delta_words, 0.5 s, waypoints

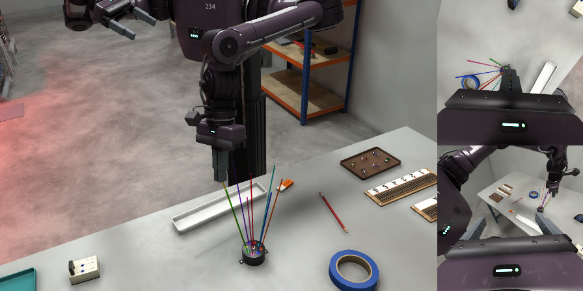R -237 295 1068, 82 48 -29, -34 1 -94, 110. L -34 530 677, -7 94 -33, -73 18 66, 2. Camera 793, -4 55 83, 100 7 0

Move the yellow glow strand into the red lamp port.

R right 1 L right 51 up 9 away 20 tipnear 3 cw 1 tipleft 9 close 2
